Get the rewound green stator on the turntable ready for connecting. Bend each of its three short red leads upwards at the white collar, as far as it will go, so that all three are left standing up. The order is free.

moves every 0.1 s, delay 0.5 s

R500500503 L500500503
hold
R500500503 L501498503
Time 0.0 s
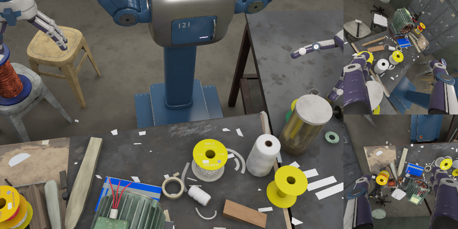C556 R412639394499600502599501516126t500425646i512574647m488574647e423614470 L590665394429559462432457559126t500575645i512426647m488426647e615622501

hold
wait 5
R501501502t500501500i500499500m500499500
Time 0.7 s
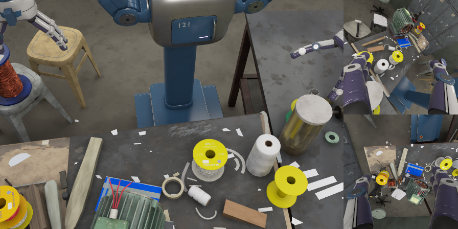C556 R412639394499600502599501516126t500425646i512574647m488574647e423614470 L590665394429559462432456559126t500575645i512426647m488426647e615622500

R504506495498500500500t500512500i500488500m500488500
R508512486496500501500
R514518477495499501500t500511499i500489499m500489499
R519524471494499501500t500507499i500490499m500490499
R521526469493499500500t500506500i500489500m500489500
R521527470492499500500t500506500i500488500m500488500
R521528471492499499500t500506500i500488499m500488499
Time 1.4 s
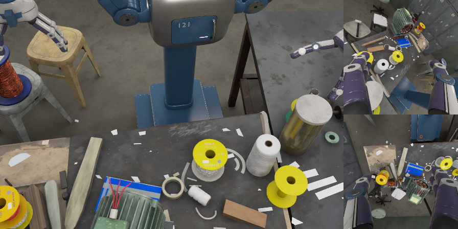C556 R413640392499600501599501516125t500428646i512571647m488571647e423614470 L590665394429559462432456559126t500575645i512426647m488426647e615622500

R522529473492500498500t500507500i500488495m500488495
R523530474492500498500t500508500i500488489m500488489
R524531476492500498500t500509500i500487485m500487485
R524531478492501498500t500509497i500489489m500489489
R525532479493501497500t500509493i500489494m500489494
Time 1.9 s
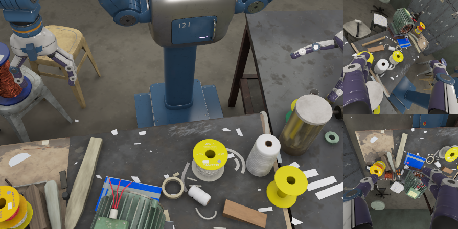C556 R423652376497600491598505518092t500442646i512552647m488552647e428614465 L590665394429559462432456559126t500575645i512426647m488426647e615622500

R525533481493501496500t500509489i500490498m500490498
R525535482492501495500t500512486i500487499m500487499
R525535484492502495500t500511490i500495500m500495500
R525536486492503495500t500509495i500495500m500495500
R525536489492503495500t500506499i500497500m500497500
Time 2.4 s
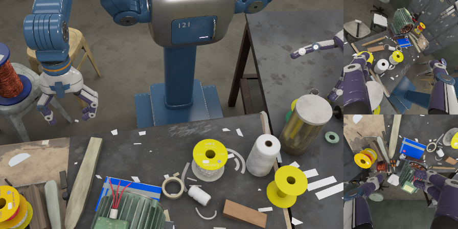C556 R436669360500598478599504517060t500454645i512532632m488532632e433615460 L590665394429559462432456559126t500575645i512426647m488426647e615622500

R525539491493503495500t500505500
R524540493493505494500t500509500
R522539495492505494500t500507500i500499500m500499500
R519535499493505494500
R515531501494505495500t500500499
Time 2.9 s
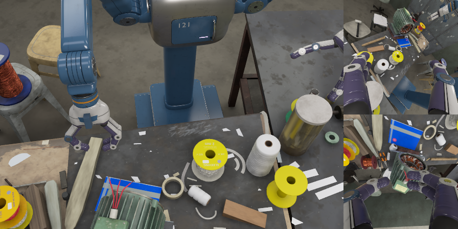C556 R450689349506594466599498514032t500471630i512520631m488520631e438616454 L590665394429559462432456559126t500575645i512426647m488426647e615622500

R510522502495504496500t500501498i500497499m500497499
R506515503496503497500t500502500i500499500m500499500
R502508503t500502499i500498499m500498499
R500502503t500500501i500501500m500501500
Rt500501500
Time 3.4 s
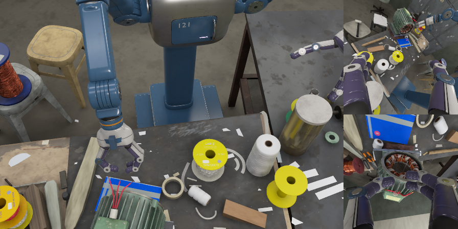C556 R464710345512588454599490506019t500480630i512517631m488517631e445619448 L590665394429559462432456559126t500575645i512426647m488426647e615622500

Rt500501501
hold
hold
R498498503
hold
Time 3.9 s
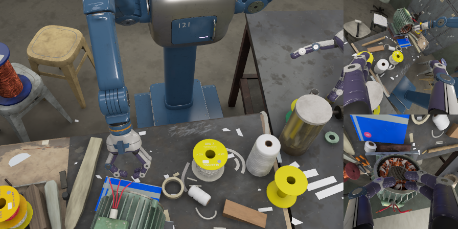C556 R467718345513585449599486502017t500482629i512515630m488515630e447620445 L590665394429559462432456559126t500575645i512426647m488426647e615622500

R498498503
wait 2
R497498501t500505500i500496501m500496501
R496497500
R495496499500499500500t500505500i500495500m500495500
R495496499t500504500i500495500m500495500
R496497499t500503500i500495500m500495500
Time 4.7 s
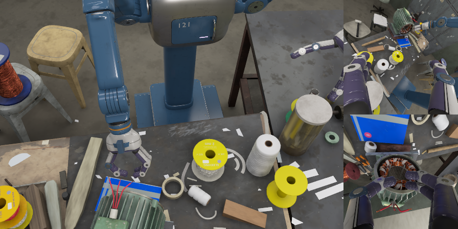C556 R467718345514585449599486503016t500483630i512516630m488516630e447620446 L590665394429559462432456559126t500575645i512426647m488426647e615622500

R496497499500499500500t500503500i500495500m500495500
R496496499t500504500i500495500m500495500
R495496499t500504500i500496500m500496500
R495497499t500500499i500499499m500499499
R496497498500499500500t500503497i500496498m500496498
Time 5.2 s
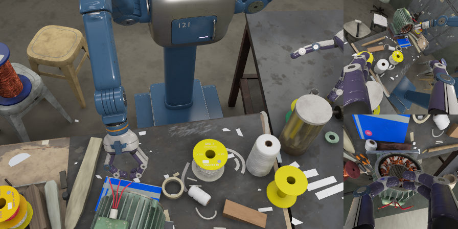C556 R466716344514585449599486504005t500489630i512511631m488511631e445620445 L590665394429559462432456559126t500575645i512426647m488426647e615622500

R495496494t500508495i500493496m500493496
R494495489t500513492i500489494m500489494
R493492486t500510494i500491495m500491495
R492489485t500505497i500495498m500495498
R492487487t500501500i500499500m500499500
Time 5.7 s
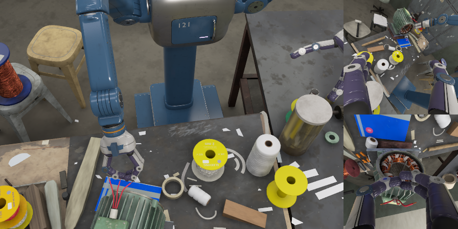C556 R464715342515585449599485505000t500492629i512505630m488505630e444621445 L590665394429559462432456559126t500575645i512426647m488426647e615622500

R492484490t500497502i500502501m500502501
R491483492t500501500i500500499m500500499
R490483492t500503498i500498498m500498498
R490484490t500505497i500496498m500496498
R490486488
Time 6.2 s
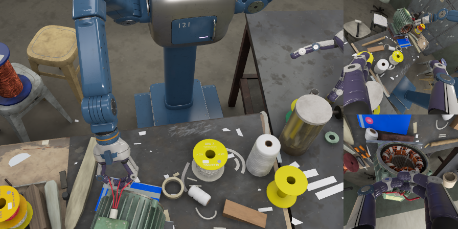C556 R461711334516585450599485506000t500496627i512502629m488502629e443624441 L590665394429559462432456559126t500575645i512426647m488426647e615622500

R491491489
R493495491t500502499i500498499m500498499
R496496494
R497498496
hold
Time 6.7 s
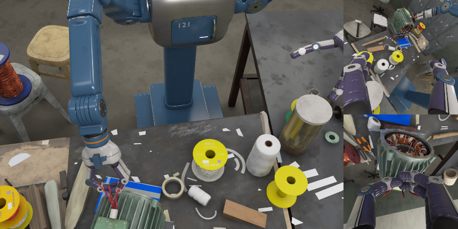C556 R457703328516585449599485506000t500496628i512503630m488503630e442626439 L590665394429559462432456559126t500575645i512426647m488426647e615622500

hold
hold
hold
Rt500503498i500497498m500497498
R499499502t500504498i500496498m500496498
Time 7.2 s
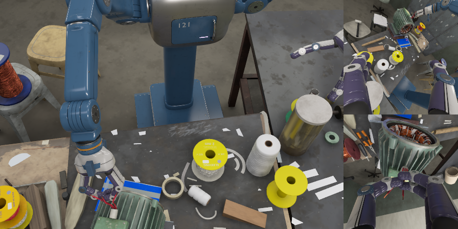C556 R455701322516585450599485506000t500496628i512503630m488503630e442629435 L590665394429559462432456559126t500575645i512426647m488426647e615622500

Rt500505497i500495497m500495497
Ri500496497m500496497
Rt500502499i500499499m500499499
Rt500501499
Rt500502499i500498499m500498499
R499499502
R498499500t500503498
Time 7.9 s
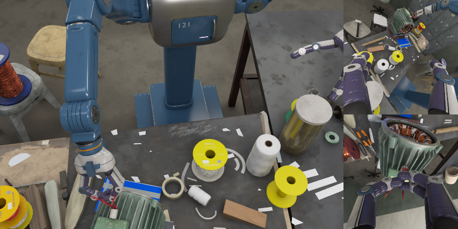C556 R455701322516585449599485506000t500496628i512502629m488502629e442630435 L590665394429559462432456559126t500575645i512426647m488426647e615622500

R498499499
R498499499
R499499503i500497498m500497498 L499500502500500500500
Rt500504498i500496498m500496498
L500500502
Rm500497498
Rt500503498i500497498
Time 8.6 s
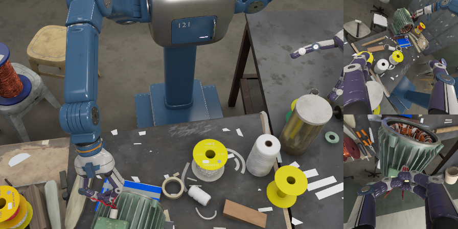C556 R455701321516585450599485506000t500496628i512503630m488503629e442630434 L590665394429559462432456559126t500575645i512426647m488426647e615622500

Rm500498499
R500499503m500497498
R502498502t500501499i500499499m500499499
R505497501t500498501i500501501m500501501
R506497500
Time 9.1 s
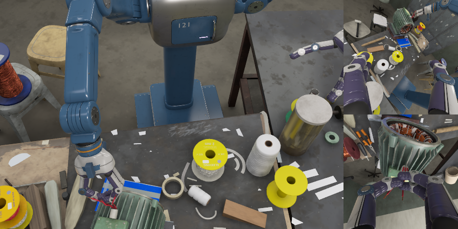C556 R455701321516585449599485506000t500496628i512502630m488502629e442630435 L590665394429559463432456559126t500575645i512426647m488426647e615621500

R505497498t500502499i500498499m500499500
R502498497t500509495i500493496m500494497
R500500498
Rt500504498i500497498m500497498
Rt500501500i500499499m500499499
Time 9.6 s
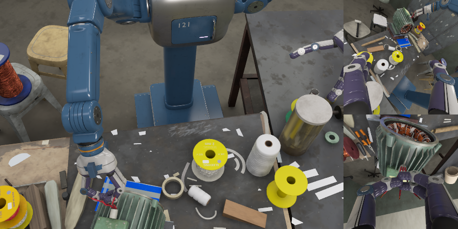C556 R456701321516585449599485506000t500495628i512503630m488502629e443630434 L590665394429559462432456559126t500575645i512426647m488426647e615621500

Ri500498499m500498499
Rt500503498i500496498m500496498
R499500504t500502500i500497500m500498500
R500500513t500485514i500515513m500515513
R503498524t500454522i500546521m500546521
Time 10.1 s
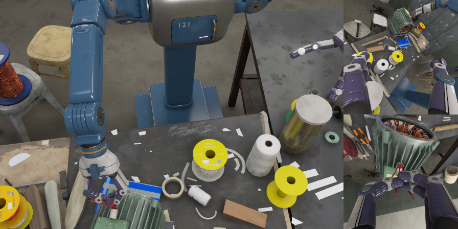C556 R458700320515585449599485506000t500497627i512503630m488503630e445631433 L590665394429559462432456559126t500575645i512426647m488426647e615621500

R505493536t500436517i500565515m500560517
R505488545t500444505i500557504m500552505
R504484547t500466496i500534496m500530497
R502482543t500485496i500514496m500517496
R501483536
R500487525t500497499
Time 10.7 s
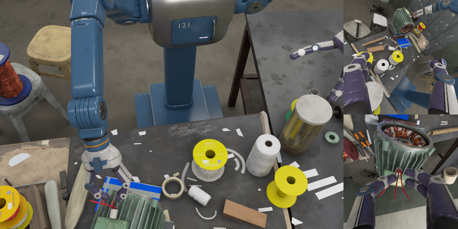C556 R459700326516585449599485506039t500472646i512528648m488528648e444627437 L590666394429559463432456559126t500575645i512426647m488426647e615621500

R499493514m500502499
Rt500500499
Rt500501500
hold
R499498502
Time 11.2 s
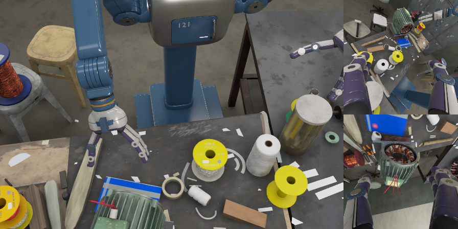C556 R461692347516584448599485506126t500425646i512573647m488572647e440614457 L590665394429559463432456559126t500575645i512426647m488426647e615621500

hold
hold
hold
hold
hold
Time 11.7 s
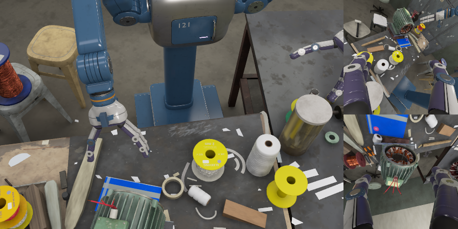C556 R461691349516585449599485506126t500425645i512574647m488574647e439613460 L590665394429559463432456559126t500575645i512426647m488426647e615621500

hold
hold
hold
hold
hold
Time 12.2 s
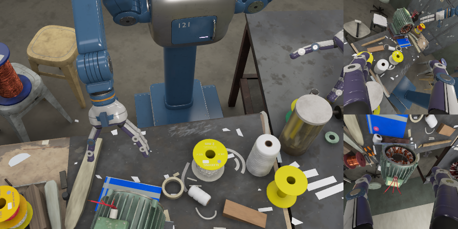C556 R461691349516585449599485506126t500425645i512574647m488574647e439613460 L590665394429559462432456559126t500575645i512426647m488426647e615621500

hold
hold
hold
hold
hold
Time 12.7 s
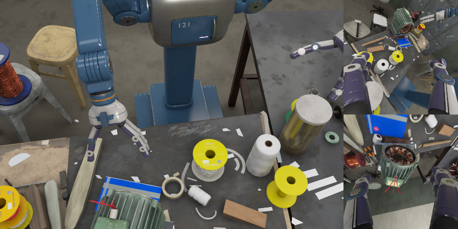C556 R461691349516585449599485506126t500425645i512574647m488574647e439613460 L590665394429559462432456559126t500575645i512426647m488426647e615621500

done
